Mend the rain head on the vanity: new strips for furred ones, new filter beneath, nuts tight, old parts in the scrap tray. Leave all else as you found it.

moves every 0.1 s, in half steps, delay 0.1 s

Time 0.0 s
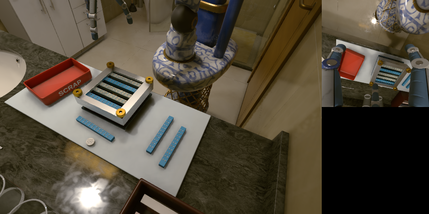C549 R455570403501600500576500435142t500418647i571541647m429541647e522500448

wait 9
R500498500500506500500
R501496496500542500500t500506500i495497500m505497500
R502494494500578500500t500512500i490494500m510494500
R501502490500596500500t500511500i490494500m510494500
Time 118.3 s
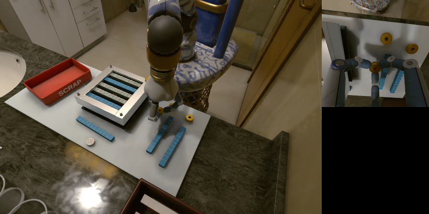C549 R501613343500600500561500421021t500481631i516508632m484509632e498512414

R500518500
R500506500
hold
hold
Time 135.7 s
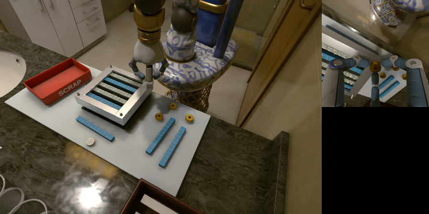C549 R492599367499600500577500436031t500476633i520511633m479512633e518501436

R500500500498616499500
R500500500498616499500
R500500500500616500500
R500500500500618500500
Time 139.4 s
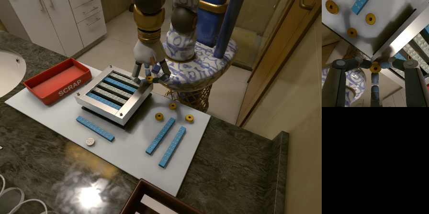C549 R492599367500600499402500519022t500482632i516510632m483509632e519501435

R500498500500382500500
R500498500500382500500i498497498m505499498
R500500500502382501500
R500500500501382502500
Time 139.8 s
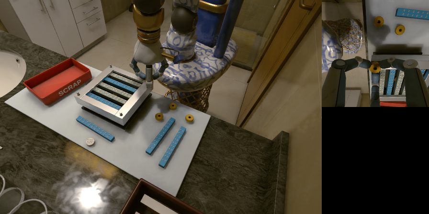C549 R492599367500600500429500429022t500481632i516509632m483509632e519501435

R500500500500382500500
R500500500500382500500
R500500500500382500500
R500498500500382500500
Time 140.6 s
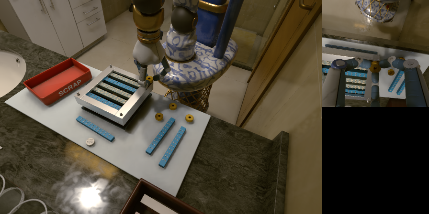C549 R492599367500600500581500441022t500481632i516509632m484509632e518501436

R500500500502382501500
R500500500499382502500
R500500500499382502500
R500500500500382500500
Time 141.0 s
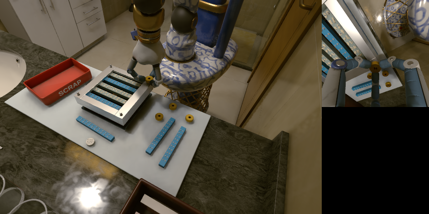C549 R492599367500600500597500524022t500481632i517509632m484509632e518501436

R500500500502390501500
R500500500500430500500
R500500500500472500500
hold
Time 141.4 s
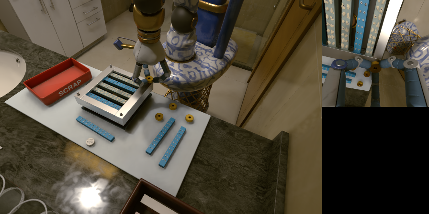C549 R492599367500600500565500576022t500481632i517509632m484509632e518501436

hold
R500500500500506500500t500502499m503498498
R500500500500518500500t500501500i499499500m501499500
R500500500500554500500t500499500i501500500m499500500
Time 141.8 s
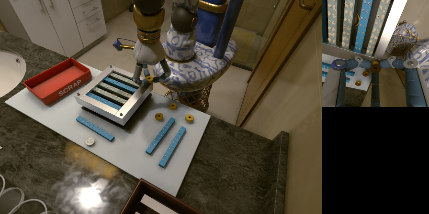C549 R492599367500600500564500576022t500481632i517509632m484509632e518501436

R500500500500592500500i501501500m499501500
R500500500500612500500t500498500i501502500m498501500
R500500500498616499500t500497500i502502500m498501500
R500500500498618499500m498501500
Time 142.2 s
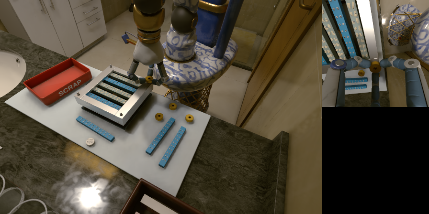C549 R492599367500600500598500519026t500479632i518510633m482511632e518501436

R500500500501618498500t500498500i502501500m498501500
R500500500501616498500
R500500500500616500500i501501500
R500498500500616500500
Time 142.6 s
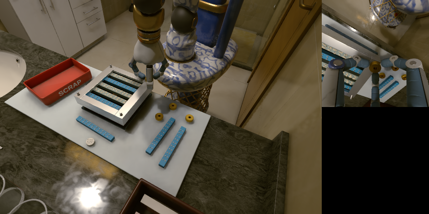C549 R492599367500600500584500446030t500477632i520511633m480512633e518501435

R501498498500616500500m499500500
R498500499498616499500
R500500500498616499500
R500500500499616498500
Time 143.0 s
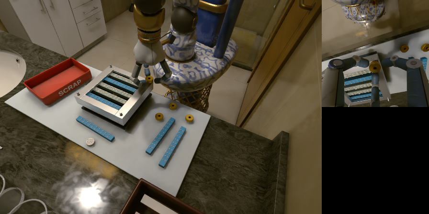C549 R492599367500600500515500401032t500476632i521512633m479512633e519501435

R500500500501616498500
R498500499500618500500
R500500500500618500500
R500500500498616499500
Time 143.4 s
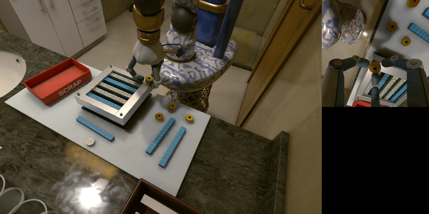C549 R492599367500600500427500432032t500476632i521512633m479512633e519501435

R500500500498616499500
R500498500500616500500
R500498500501616498500
R500500500500616500500
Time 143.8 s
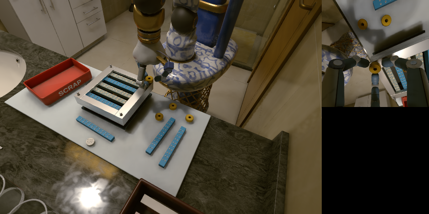C549 R492599367500600500400500500032t500476632i521512633m479512633e519501435

R500500500500616500500
R500500500498616499500
R500500500498618499500
R501500498500618500500
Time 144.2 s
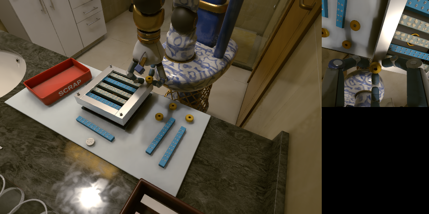C549 R492599367500600500434500575032t500476632i521512633m479512633e519501435

R501500498500608500500
R500500500500568500500
R499498502500526500500
hold
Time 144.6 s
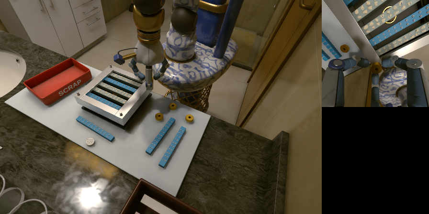C549 R492599367500600500500500600032t500476632i521512633m479512633e519501435

R500500500
Rt500503501i497499500m503499500
Rt500505501i495497500m505498500
hold
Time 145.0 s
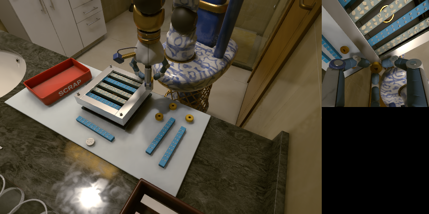C549 R492599367500600500502500600027t500479633i519511633m481511633e519501435

Rt500504500i495497500m504497500
Rt500504500i500500499m500500499
Rt500499499i498499499m501499499
Rt500501498i495497497m504498497
Rt500502497i493496496m507497496
R500500500500492500500m506497497
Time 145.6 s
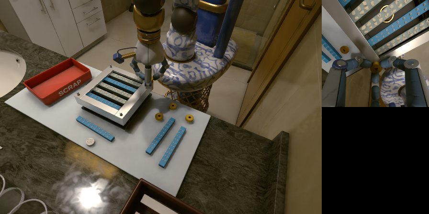C549 R492599367500600500502500600023t500481633i517510633m482510633e519501435

R501498498500452500500t500502499
R500498500500410500500
R500498500500388500500
R500498500500384500500i495497497
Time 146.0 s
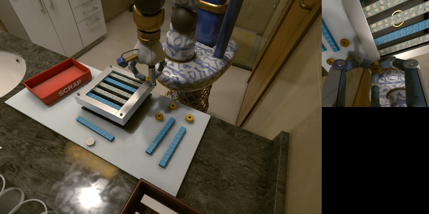C549 R492599367500600500469500595022t500482632i517510633m483509632e519501435

R498500499500382500500
R498500499499382502500
R498500499499382502500
R498498499500384500500
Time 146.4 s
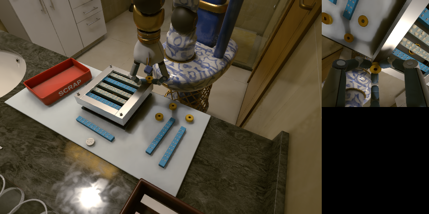C549 R492599367500600500404500528022t500482632i516509632m482508633e519501435

R498498499502382501500
R498500499502382501500
R498500499500382500500
R498500499500384500500
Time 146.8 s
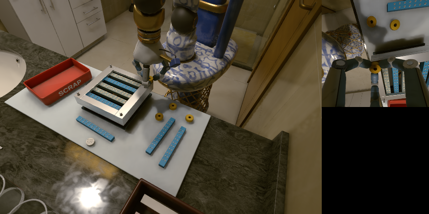C549 R492599367500600500411500455022t500481632i516509632m482508632e519501435

R498500499499384502500
R498500499499382502500
R498498499500382500500
R498500499502382501500
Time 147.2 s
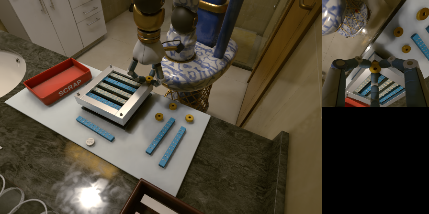C549 R492599367500600499476499403022t500481632i516509632m483508632e519501436

R498500499501384502500
R500500500499384502500m506500498
R500500500500382500500
R500500500502382501500
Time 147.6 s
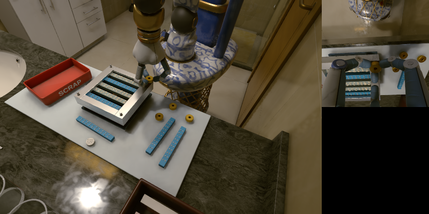C549 R492599367500600499566499425022t500481632i517509632m483508632e519501436

R500500500501382502500
R500500500499382502500
R500500500500382500500
R500500500502384501500
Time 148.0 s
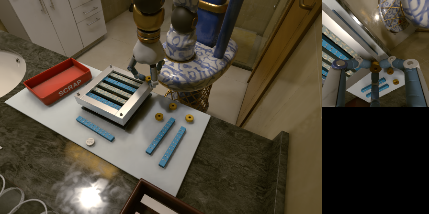C549 R492599367500600500600500502022t500481632i517509632m483509633e518501436

R500500500500384500500
R499500502500390500500
R499500502499430502500
R499500502499474502500
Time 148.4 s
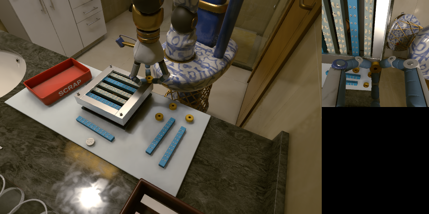C549 R492599367500600500568500573022t500481632i517509632m483509633e518501436

R499500502500496500500i496497498m506499497
hold
Ri497498499m505499498
R500500500500506500500t500501500i499500500m502500500
